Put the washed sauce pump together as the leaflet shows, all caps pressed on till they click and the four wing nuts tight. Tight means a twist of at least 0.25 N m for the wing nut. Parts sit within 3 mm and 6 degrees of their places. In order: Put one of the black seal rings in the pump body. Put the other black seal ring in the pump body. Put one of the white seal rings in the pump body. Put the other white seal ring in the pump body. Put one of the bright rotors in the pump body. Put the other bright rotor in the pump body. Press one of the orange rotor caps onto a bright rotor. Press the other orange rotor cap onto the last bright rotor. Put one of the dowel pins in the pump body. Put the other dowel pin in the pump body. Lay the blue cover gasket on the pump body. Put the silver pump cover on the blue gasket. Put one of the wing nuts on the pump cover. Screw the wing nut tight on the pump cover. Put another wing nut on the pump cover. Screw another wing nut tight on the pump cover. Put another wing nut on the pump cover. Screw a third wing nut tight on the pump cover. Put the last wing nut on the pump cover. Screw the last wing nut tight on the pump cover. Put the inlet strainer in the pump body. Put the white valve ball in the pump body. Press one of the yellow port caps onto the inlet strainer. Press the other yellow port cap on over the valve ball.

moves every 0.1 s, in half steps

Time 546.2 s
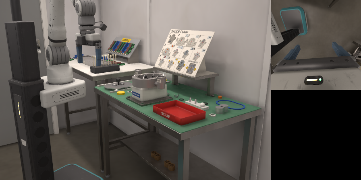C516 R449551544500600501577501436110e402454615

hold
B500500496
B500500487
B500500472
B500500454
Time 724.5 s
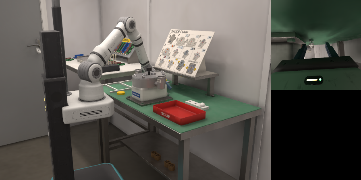C516 R551624690555550433577502564064e486515694

R523522470
R518516479
R514510485
R506504494
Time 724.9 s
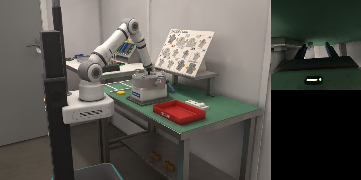C516 R555628685555550433577502564064e490517693

hold
hold
R499500498500500500460
R499500498500500500460
R500500500500500500460
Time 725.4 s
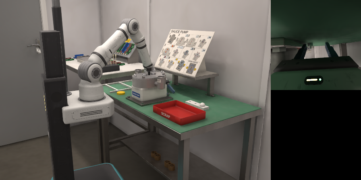C516 R555628685555550433577502564058e490517693

hold
R500500500500500500460
R500500500500500500465
hold
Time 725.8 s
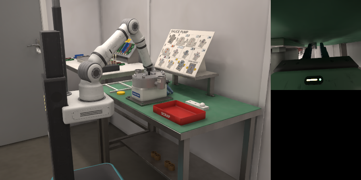C516 R555628685555550433577502564022e490517693

hold
hold
hold
R494492506
R481482519
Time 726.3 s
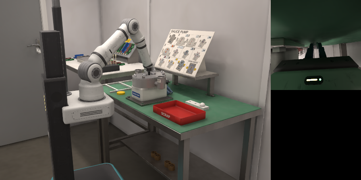C516 R555628686555550433577502564016e490517693

R460474531
R435472538
R420464537
R415450535
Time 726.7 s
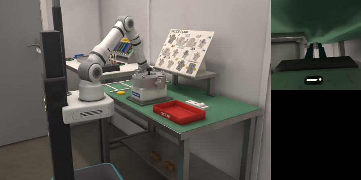C516 R543622693555550433577502564016e480512695

R424434531
R437418531500502500500
R449408529
R454404525
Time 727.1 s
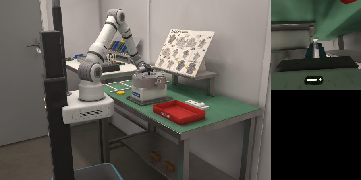C516 R529606700555550433577501564016e467501692

R453404517
R449406506
R441414485500504500500
R433426462500512500500
